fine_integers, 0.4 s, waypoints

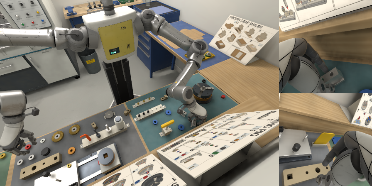R 474 -614 169, 0 1 -100, 71 -70 0, 10, tips 16 33 135, 17 71 136, 7 47 81, -11 43 71. L 710 188 32, 0 0 -100, -76 -65 0, 16, tips 15 -28 134, 16 -73 136, 7 -47 80, -11 -43 71. Camera 897 -240 732, -60 27 -75, 47 88 -6
47359,-61434,16938,-28949,-12048,-115,1027,1557,3262,13452,1684,7124,13569,668,4694,8055,-1088,4342,7110,71009,18768,3157,-28484,13167,60,1568,1490,-2849,13444,1640,-7348,13565,705,-4726,8023,-1113,-4309,7126

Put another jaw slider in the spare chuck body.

47373,-61425,16934,-28952,-12051,-113,1061,1566,3263,13456,1664,7157,13569,663,4685,8054,-1090,4341,7119,71023,18784,3149,-28488,13165,57,216,1657,-3758,13445,1744,-6319,13572,707,-4655,8011,-1113,-4308,7135
